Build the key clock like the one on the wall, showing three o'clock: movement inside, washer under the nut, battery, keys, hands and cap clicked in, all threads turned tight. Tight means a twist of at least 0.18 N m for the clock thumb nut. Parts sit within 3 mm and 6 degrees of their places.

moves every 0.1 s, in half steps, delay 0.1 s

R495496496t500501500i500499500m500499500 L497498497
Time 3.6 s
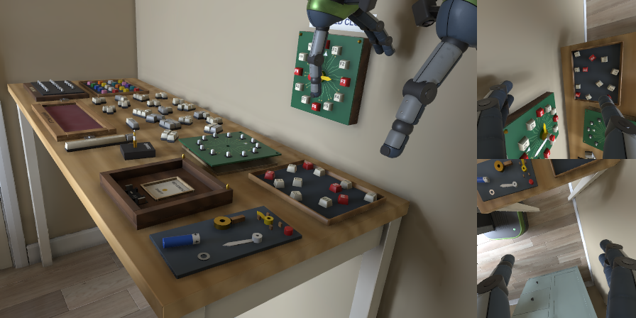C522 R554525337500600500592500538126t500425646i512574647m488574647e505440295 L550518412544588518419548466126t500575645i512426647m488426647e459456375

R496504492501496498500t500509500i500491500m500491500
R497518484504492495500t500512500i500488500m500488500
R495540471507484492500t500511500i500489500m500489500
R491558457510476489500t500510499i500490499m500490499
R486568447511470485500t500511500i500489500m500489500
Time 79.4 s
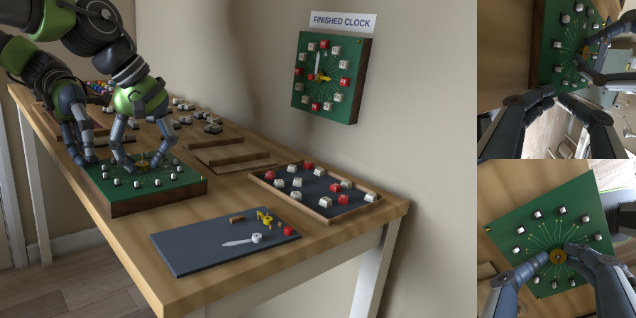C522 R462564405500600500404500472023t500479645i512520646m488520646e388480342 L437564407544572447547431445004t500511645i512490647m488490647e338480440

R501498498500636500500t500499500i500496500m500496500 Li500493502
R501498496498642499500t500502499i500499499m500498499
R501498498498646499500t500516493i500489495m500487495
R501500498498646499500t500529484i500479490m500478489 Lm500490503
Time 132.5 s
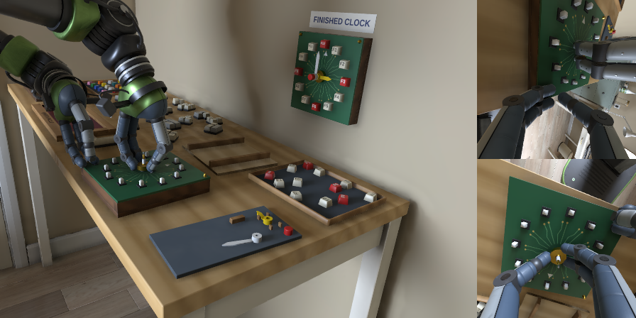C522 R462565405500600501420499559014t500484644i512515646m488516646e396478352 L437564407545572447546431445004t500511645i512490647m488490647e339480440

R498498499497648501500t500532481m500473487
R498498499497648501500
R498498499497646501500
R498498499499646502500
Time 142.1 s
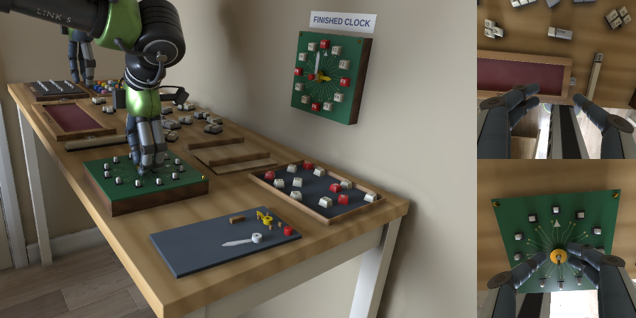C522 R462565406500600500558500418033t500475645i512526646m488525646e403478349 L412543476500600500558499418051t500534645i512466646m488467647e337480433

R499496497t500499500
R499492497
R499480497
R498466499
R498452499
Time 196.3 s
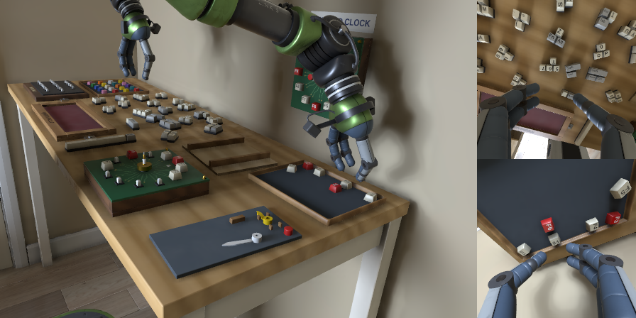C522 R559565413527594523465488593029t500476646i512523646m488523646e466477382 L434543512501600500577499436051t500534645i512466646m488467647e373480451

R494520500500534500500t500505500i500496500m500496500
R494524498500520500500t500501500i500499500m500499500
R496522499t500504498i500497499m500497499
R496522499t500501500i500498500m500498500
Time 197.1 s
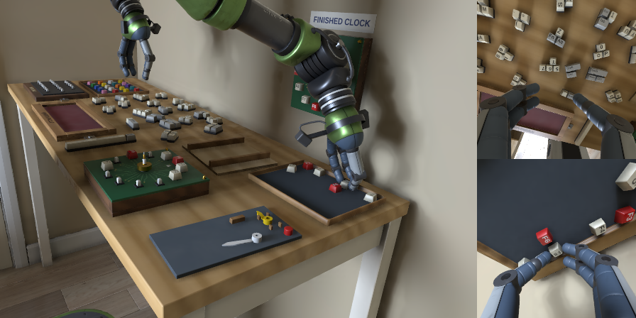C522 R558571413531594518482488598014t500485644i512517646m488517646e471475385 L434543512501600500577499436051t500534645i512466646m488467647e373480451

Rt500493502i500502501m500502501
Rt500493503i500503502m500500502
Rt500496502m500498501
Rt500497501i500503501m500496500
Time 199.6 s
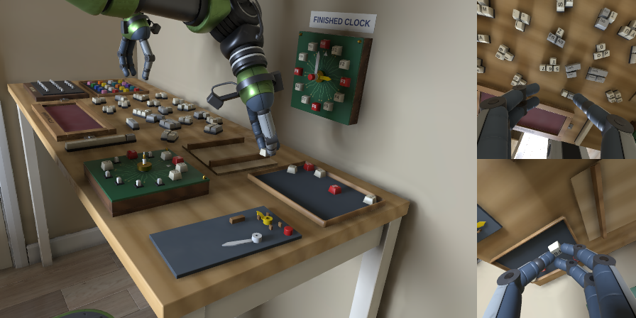C522 R515556413531594518485487598002t500489643i512514646m488502644e436480365 L434543512501600500577499436051t500534645i512466646m488467647e373480451

R335494496t500504499
R335494496503504503500
R335496496
R337500497503504503500
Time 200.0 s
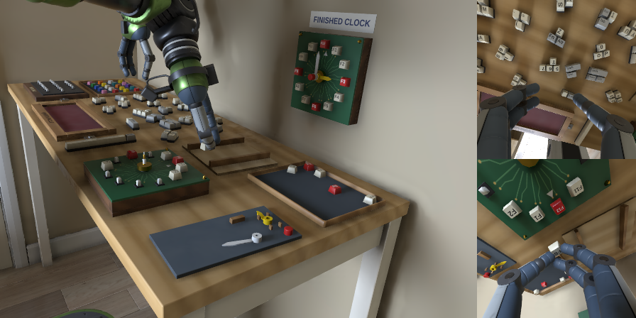C522 R487555413530594518487485598001t500489644i512514646m488501644e430477348 L434543512501600500577499436051t500534645i512466646m488467647e373480451

R339504497i500493498
R348508496503502503500m500499500
R362514497
R396522497
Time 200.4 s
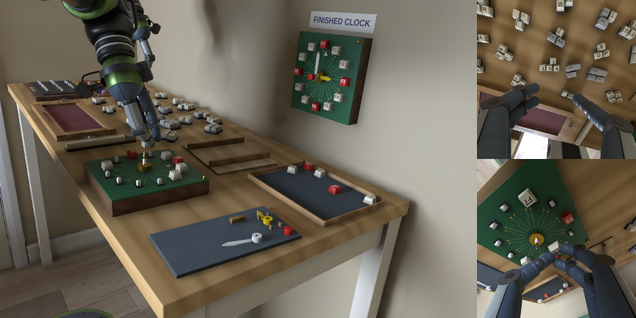C522 R461555412531593519488484598001t500489644i512514646m488501644e441474337 L434543512501600500577499436051t500534645i512466646m488467647e373480451

R429524498501502503500m500499500
R463520498
Rt500503499i500494498
R494504498499500502500t500501500i500496499m500502501
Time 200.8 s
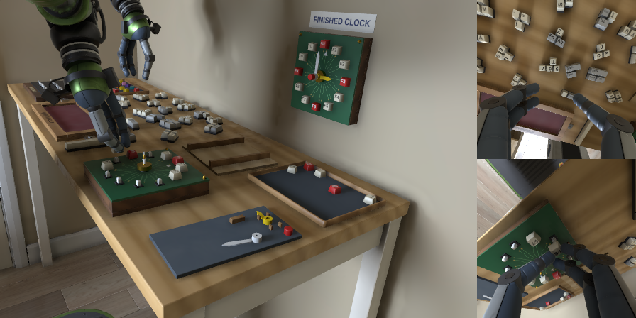C522 R449559412530593520489483598001t500489644i512514646m488501644e450475340 L434543512501600500577499436051t500534645i512466646m488467647e373480451

Rt500500501
hold
Rt500502499
R500504500506494502500t500504498i500496499m500499500
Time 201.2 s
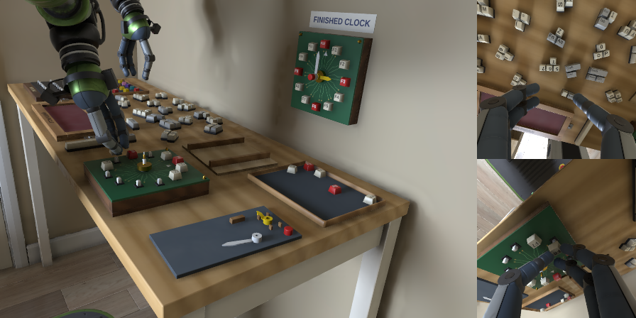C522 R449559412530594519489483598003t500488645i512514646m488502645e450475340 L434543512501600500577499436051t500534645i512466646m488467647e373480451

R503510499509488503500t500505498i500495499
R503514497509488503500
R501516498506492502500t500503499i500494498
R499516497m500499500
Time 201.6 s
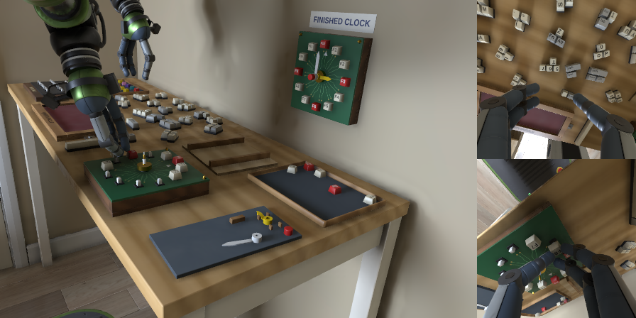C522 R449561412527593525484479596002t500489644i512514647m488502645e451474338 L434543512501600500577499436051t500534645i512466646m488467647e373480451

R498516499
R498514499
R500514500t500503499i500493497m500499499
R500514500
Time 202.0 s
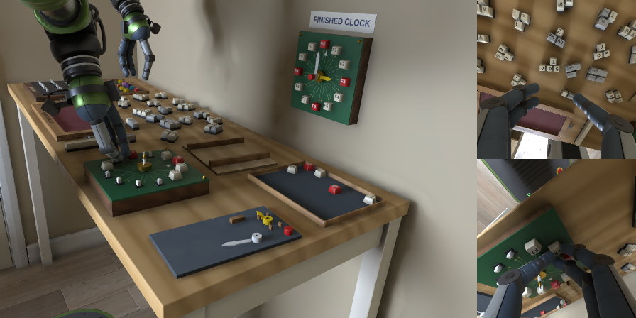C522 R449563412527593525484478596001t500489644i512514647m488501645e451474338 L434543512501600500577499436051t500534645i512466646m488467647e373480451

R498512499i500493498
R499510497t500505499i500492498m500498500
Rt500505498i500490497m500497499
R500508500t500506498i500489496
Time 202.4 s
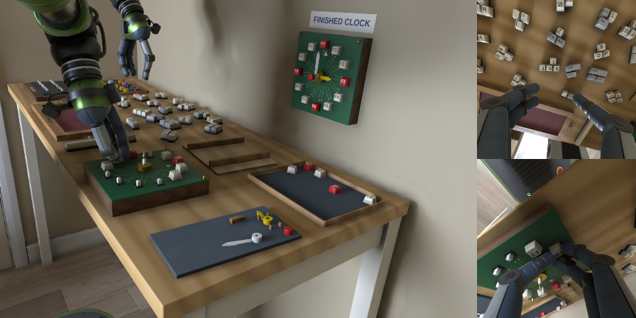C522 R449564412527593525484478596000t500491644i512515647m488501645e451474338 L434543512501600500577499436051t500534645i512466646m488467647e373480451

Rt500506498i500487496m500496498
Rt500507497i500486495m500495497
Rt500506498i500489496m500496498
R500496500t500502500i500496499m500499500
R500484500t500499500i500501500m500501501
R506466500t500498500i500502500m500503500
R517450499500498500500t500497500i500503500m500504500
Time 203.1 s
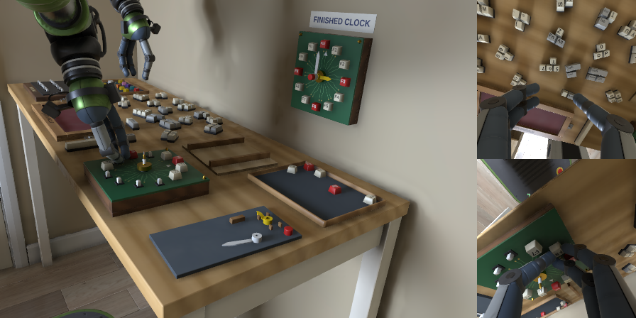C522 R449564412527593525483478596001t500490644i512516647m488500645e451474338 L434543512501600500577499436051t500534645i512466646m488467647e373480451

R547442499497498501500t500494500i500506500m500510500
R578442499497496503500t500489501i500509500m500519502
R612450499495494503500t500490501i500505500m500518502
R632460497495492503500t500493501i500502500
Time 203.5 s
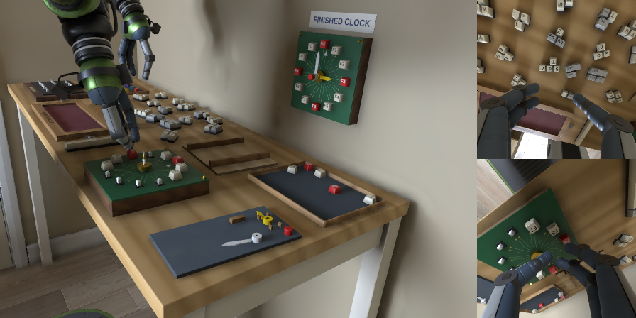C522 R456555412525594525482479596014t500484644i512521647m488509645e446473333 L434543512501600500577499436051t500534645i512466646m488467647e373480451

R645474495494492500500t500496501m500507501
R653488496492492499500i500499500m500503500
R659498496492490499500
R662504494491490501500
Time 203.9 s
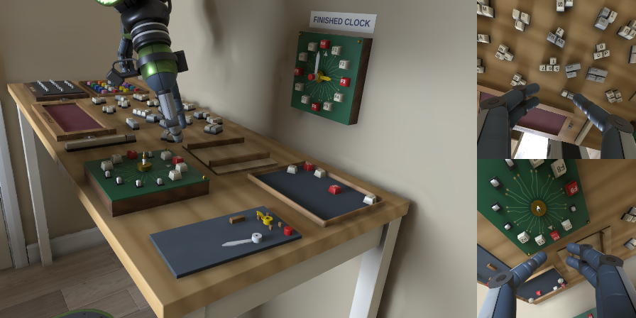C522 R479550411522595523478482596029t500477645i512524647m488522647e428474339 L434542512501600500577499436051t500534645i512466646m488467647e373480451

R664506495491490501500
R662508494491492501500
R661508496491492501500
R661510496491492501500
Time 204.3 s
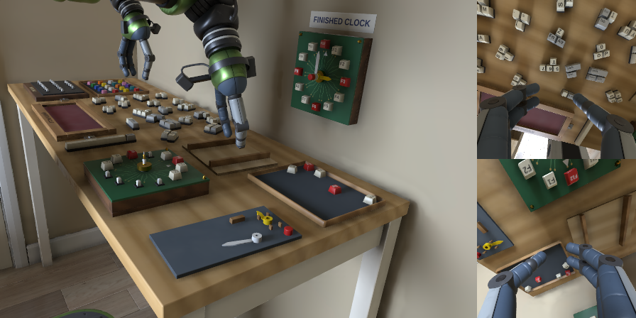C522 R506551411518596519473486595029t500476645i512523647m488523647e430479358 L434543512501600500577499436051t500534645i512466646m488467647e373480451

R659518498492490499500
R655530496492490499500
R642544496492492499500
R627554498494494500500
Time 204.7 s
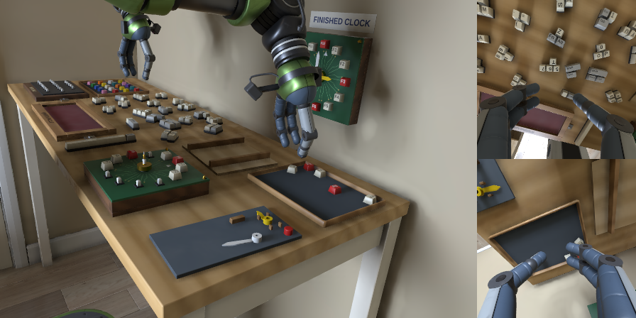C522 R534554409516597516468490594029t500476645i512523647m488523647e447480373 L435543512501600500577499436051t500534645i512466646m488467647e373480451

R593556499496494501500
R559548500
R527532501498498499500
R508516501
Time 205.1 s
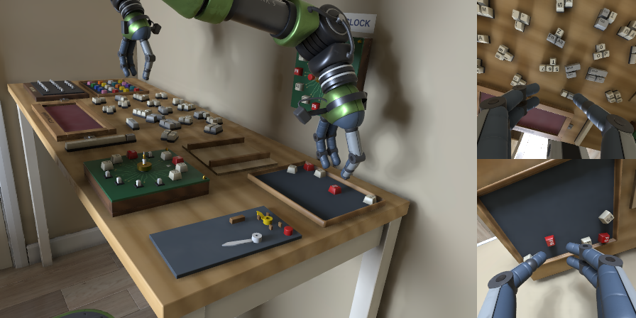C522 R552563409514598513465492593029t500476645i512523647m488523647e465477381 L435543512501600500577499436051t500534645i512466646m488467647e373480451

hold
hold
hold
R497498495500510500500
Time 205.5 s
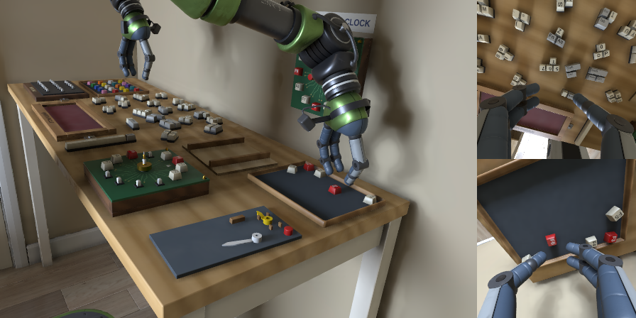C522 R553565409515598513465493593029t500476645i512523647m488523647e467476383 L434543512501600500577499436051t500534645i512466646m488467647e373480451

R495498490500520500500
R492498487500526500500
R491498489501526498500
hold
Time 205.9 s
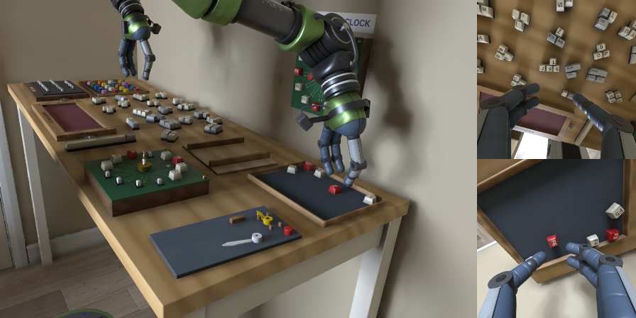C522 R553565408516598511473493596029t500476645i512523647m488523647e467476383 L435543512501600500577499436051t500534645i512466646m488467647e373480451

hold
R498498499500502500500
hold
hold
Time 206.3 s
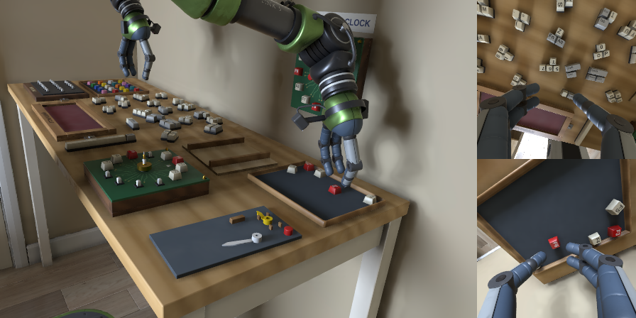C522 R552565407517598510480493598029t500476645i512523647m488523647e467476383 L434543512501600500577499436051t500534645i512466646m488467647e373480451

R499514497t500504500i500496500m500496500
R499528497t500505500i500495500m500495500
R499534497t500505500i500495500m500495500
R498526499t500505500i500495500m500495500
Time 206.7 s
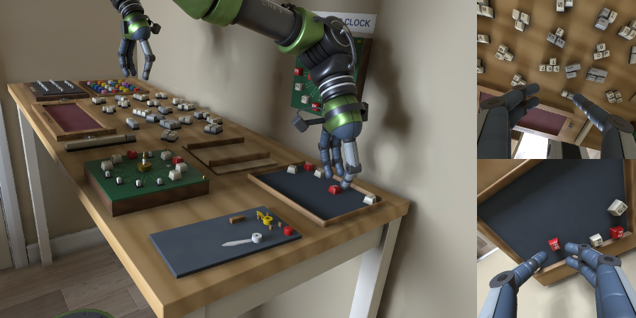C522 R552567407517598510480493598024t500479645i512520647m488520647e468476383 L435543512501600500577499436051t500534645i512466646m488467647e373480451

R498516499t500505500i500495500m500495500
Rt500505500i500495500m500495500
R498502499t500505500i500495500m500495500
Rt500505500i500494500m500495500
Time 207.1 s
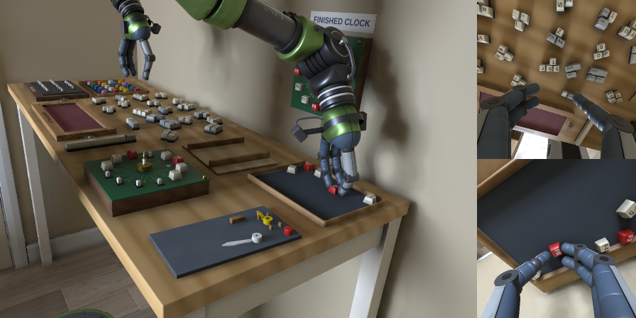C522 R552571407517598510480494598014t500484646i512516647m488514647e470475384 L434543512501600500577499436051t500534645i512466646m488467647e373480451

Rt500505500i500494500m500495500
Rt500500499i500499500m500495500
R499498497t500500499m500495500
R497492497500502500500t500502499i500497499m500499500
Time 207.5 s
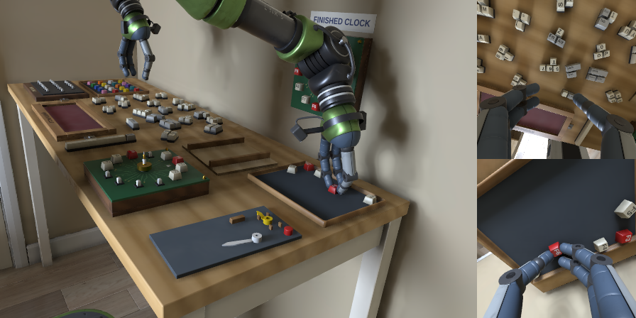C522 R552570407517598510480493598007t500487646i512513647m488509647e470475384 L434543512501600500577499436051t500534645i512466646m488467647e373480451

R487478496500506500500t500506499i500495499m500498499
R470462494500512500500t500509497i500492497m500497497
R437454492500526500500t500510496i500491496m500495497
R407450488502542501500t500508497i500490496
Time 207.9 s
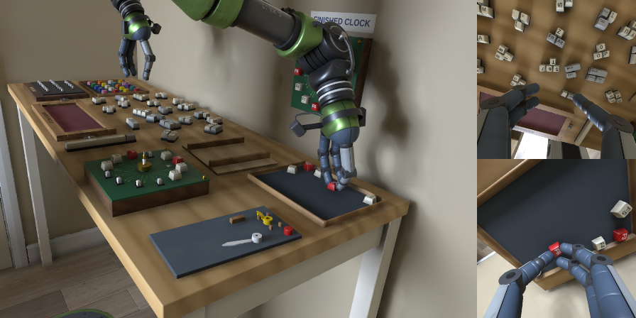C522 R550568407517598510483493598004t500489645i512514648m488506646e467476383 L435543512500600500577499436051t500534645i512466646m488467647e373480451

R379456485502554501500i500489496
R364462485502562501500t500506498
R354474483504566499500
R350484482507568498500
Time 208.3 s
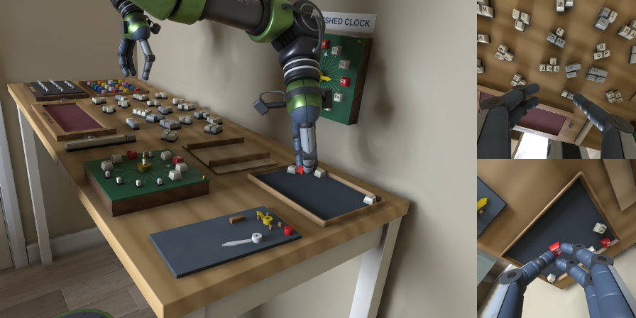C522 R533560405520598505511492599001t500490645i512514647m488502644e452480376 L434543512501600500577499436051t500534645i512466646m488467647e373480451

R349492480508568496500
R349496480510568495500
R349496480510570495500
R349496480511570499500
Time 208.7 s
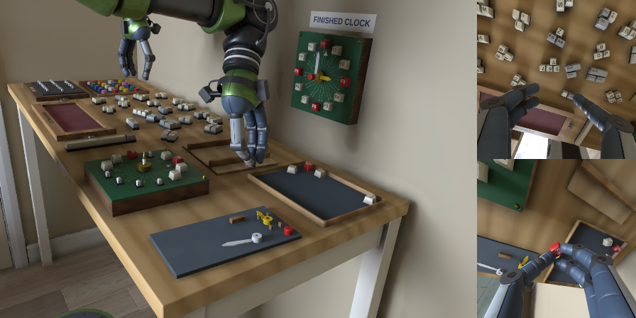C522 R507558402524597501549487587001t500490645i512514647m488502644e436480365 L435543512501600500577499436051t500534645i512466646m488467647e373480451

R349496480509570503500
R349498480509570505500
R349498480508570507500
R351498480506568508500
